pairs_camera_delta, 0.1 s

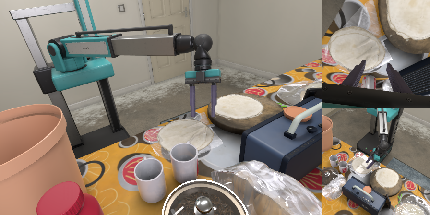R 163 24 737, 2 100 4, 90 0 -43, 66. Camera 1246, -12 -86 -50

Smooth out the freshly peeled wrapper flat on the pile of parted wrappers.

position x=-4 y=+3 z=+0 rotation rx=+4.6 ry=+6.9 rz=+0.9 grip=-6
